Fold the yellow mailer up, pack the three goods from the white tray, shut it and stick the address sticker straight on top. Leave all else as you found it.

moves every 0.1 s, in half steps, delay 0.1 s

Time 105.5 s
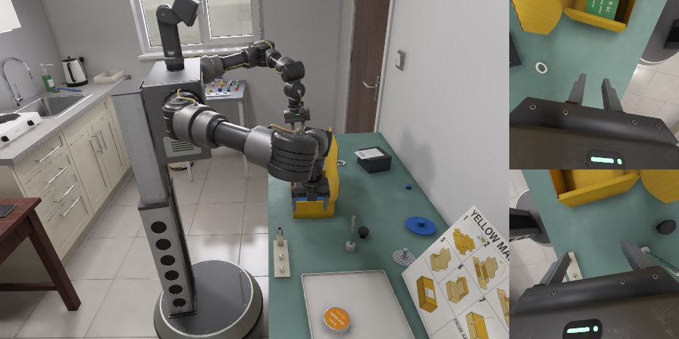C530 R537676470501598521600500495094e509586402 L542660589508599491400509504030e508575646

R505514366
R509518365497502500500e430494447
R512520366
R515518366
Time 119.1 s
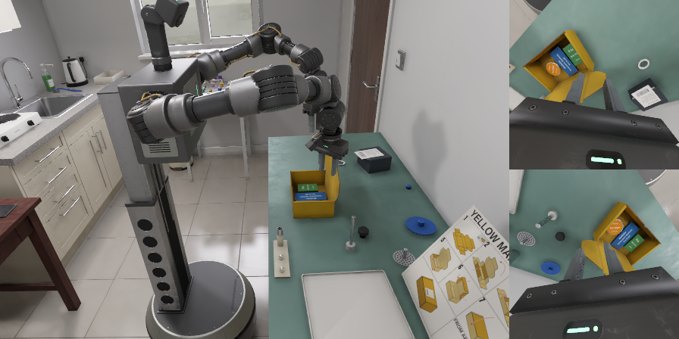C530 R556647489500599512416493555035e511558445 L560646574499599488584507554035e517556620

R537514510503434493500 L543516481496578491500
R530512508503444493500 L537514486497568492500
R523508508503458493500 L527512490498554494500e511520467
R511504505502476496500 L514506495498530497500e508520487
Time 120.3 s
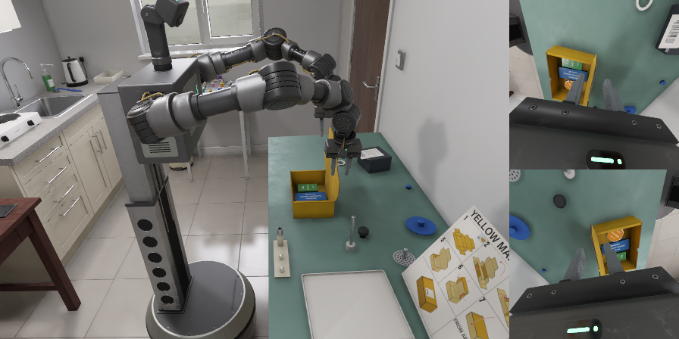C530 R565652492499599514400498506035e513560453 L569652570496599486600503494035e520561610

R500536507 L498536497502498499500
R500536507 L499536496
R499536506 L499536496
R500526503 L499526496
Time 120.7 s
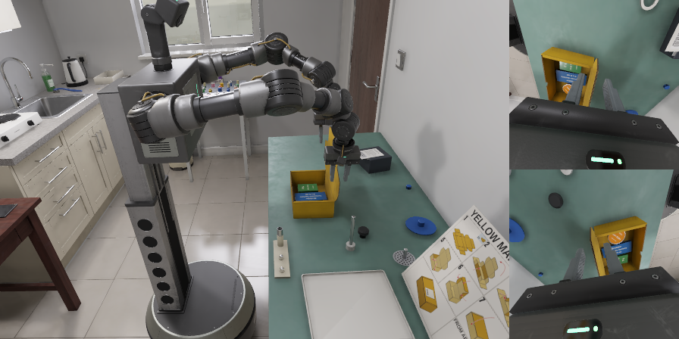C530 R565660493498599514400498506035e515566454 L569659569497599487600502495035e521566609

R498512501
hold
hold
hold
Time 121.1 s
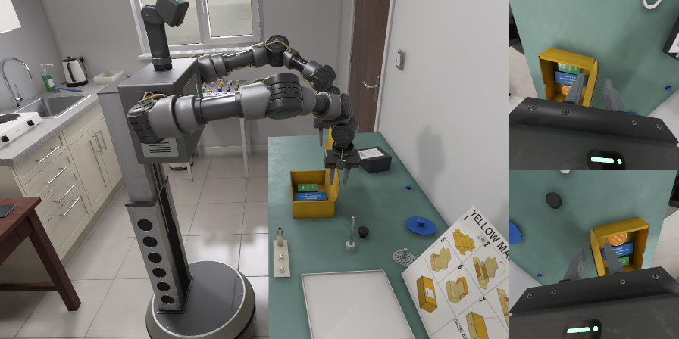C530 R565661494499599514400498506035e515567455 L569661569497599487600502495035e522567609

L500500500
R500500500500500500494 L500500500500500500494
hold
R500500500500500500494
R499500498500500500494 L500500500500500500494
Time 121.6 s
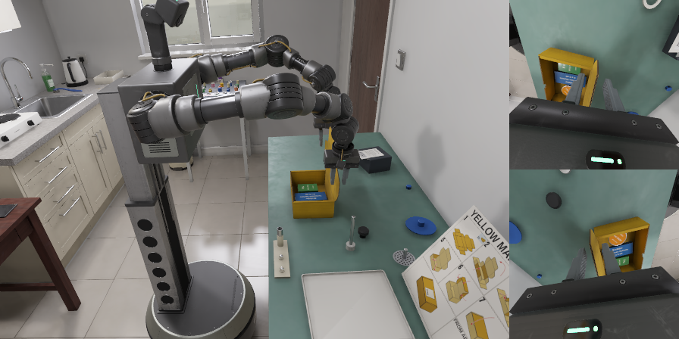C530 R565661494499599514400498506027e515567455 L569661569497599487600502495029e522567609

R499500498500500500494
R500500500500500500494 L500500500500500500494
R500498500500500500494
R500500500500500500494 L500500500500500500494
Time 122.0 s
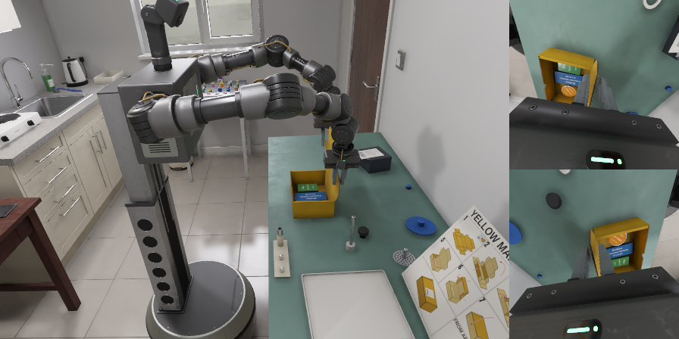C530 R565661493499599514400498506015e515567454 L569661569497599487600502495018e522567609

R500500500500500500495
R500500500500500500497 L497500500500500500497
R500500500500500500497
R500498500500500500497 L500498500500500500497
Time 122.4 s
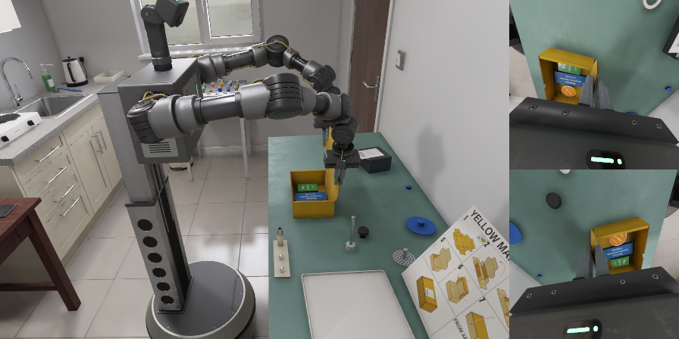C530 R565661493499599514400498506003e515567455 L569661569497599487600502495007e522567609

hold
hold
R496500501499504498500 L497500500500496500500
R484500502498530497497 L484500499500470497497
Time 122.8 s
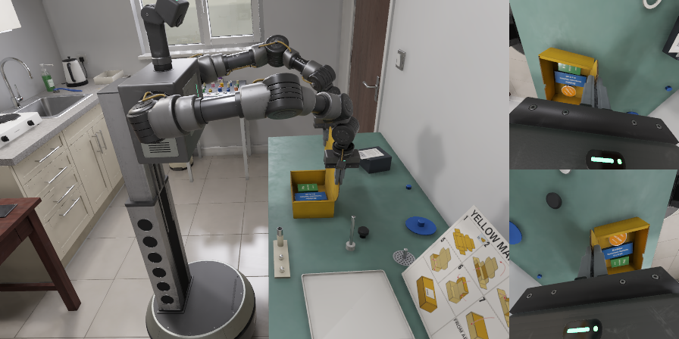C530 R565661493499599514400498506002e515567454 L569661569497599487600502496003e522567610

R472500505498558494500 L472500498500442493500
R467500509500572493500e492500454 L465500493498428494500
R468500513501574492504e494502467 L466500490497426495504
R472502515503574493500 L470502485495428493500
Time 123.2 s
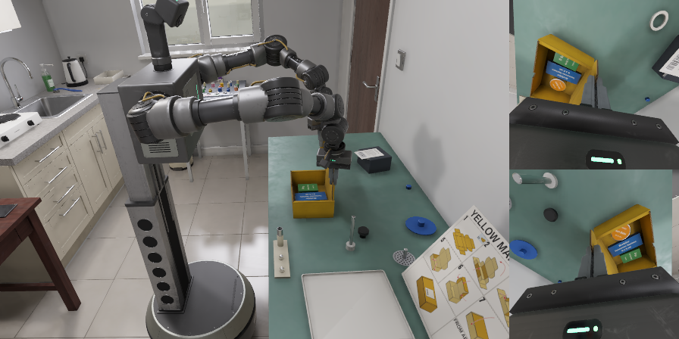C530 R559661495509599512411502546002e513567446 L563661568508599488593497537002e520569620

R474504519503574493500 L471504484495426493500
R476504522504572495500 L473504480494428495500
R477504523505572494500 L477504477494428495500
R480504527505572494500 L480504475493428493500e506506478
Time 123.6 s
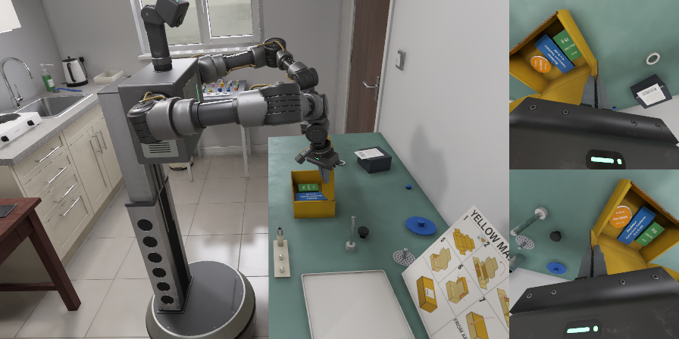C530 R554662499520598507449504586002e514570445 L557662564519598492560495580003e520572621

R484504529507574493500 L481504474491426494500
R488504528508574494500 L486504473491426494500
R490506527509568491500e508512546 L489506474490432493500
R484512516504542482500e504508527 L484512484493460483500
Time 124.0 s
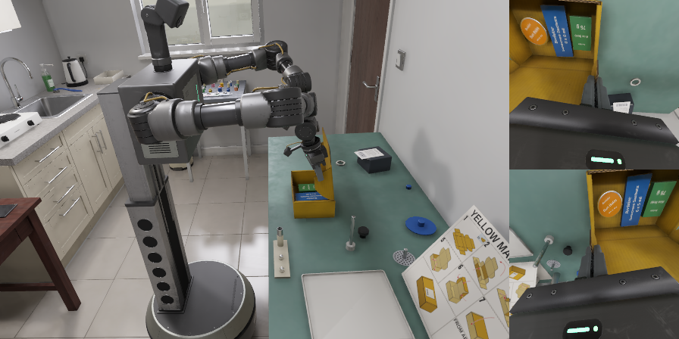C530 R551663505527596499502500600002e515573453 L554663559527596498509499600003e522574614

R476516507502516472500e503514515 L477516495496486473500
R472520503500502468500e503516515 L471520501498498467500
R473522500497500468500e502506530 L471522501498500467500e506514481
R476524500497500468500e503502549 L476524500498500467500e506508464
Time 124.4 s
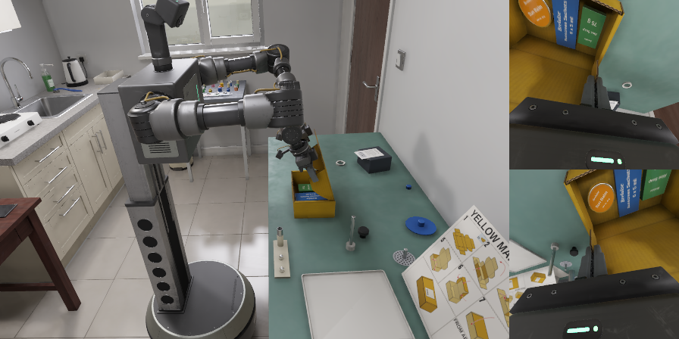C530 R546666506546588496514497599002e516576457 L549666558546589499497503600003e522577612

R477524499497498468500e503508562 L480524502500502468500e509512454
R479526495492492469500e500510579 L479526505504508468500e507520441
R483526493489486471500e498516583 L481524508510516469500e506516427
R489516495492488481500 L487516507509512481500e502512447
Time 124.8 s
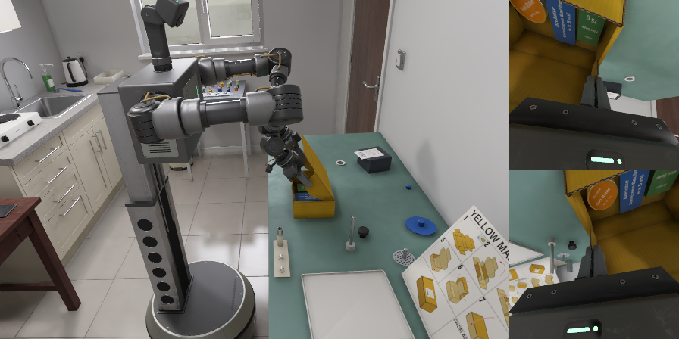C530 R542672506567574496508498600002e517578472 L545671559567574497502502600003e524580599

L494506502504504495500e501502477
hold
hold
L500500500
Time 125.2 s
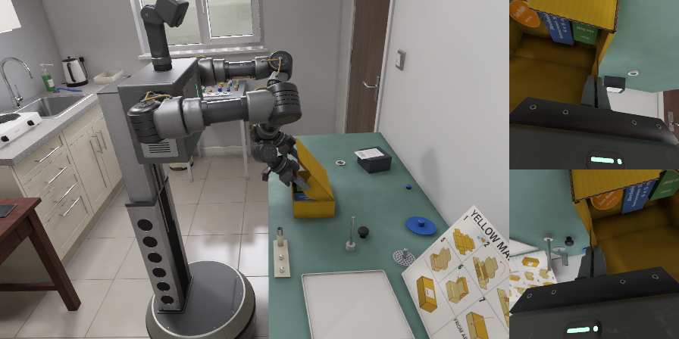C530 R541673506571571497504500600002e517579475 L544673559571571496506499600003e524581596

hold
hold
R500502500
hold
hold
R500502500500500500526
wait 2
